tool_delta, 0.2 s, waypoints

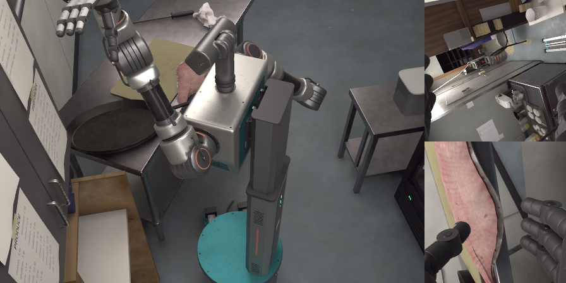R -75 1526 1684, -71 53 46, 45 85 -29, 53, tips 0 -36 145, 23 35 146, 0 35 147, -23 35 146. L -273 575 770, -6 50 -86, 34 82 45, 126, tips 0 76 145, 23 -74 147, 0 -74 147, -23 -74 147. Base. Camera 2362, -3 76 65, 100 5 0

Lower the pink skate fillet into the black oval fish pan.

R502495509501498498501t500500500i500500500m500500500r500500500 L501500500 B500500500
